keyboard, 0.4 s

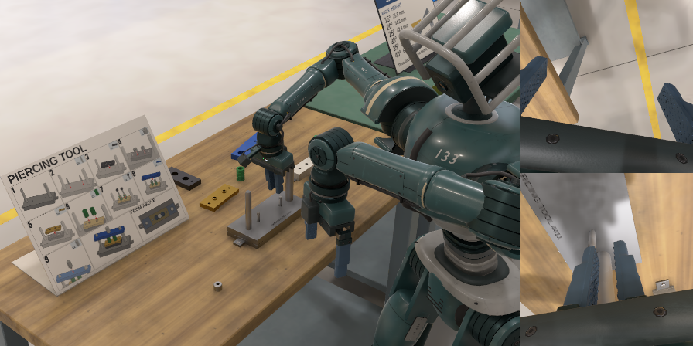R 42 969 1570, 11 99 13, -74 -1 67, 16. L 118 753 1000, 0 100 0, 37 0 -93, 110. Base. Camera 1052, 0 51 86, 100 0 0

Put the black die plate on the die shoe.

R> a75 r1 w47 k4 e22 j5 z38
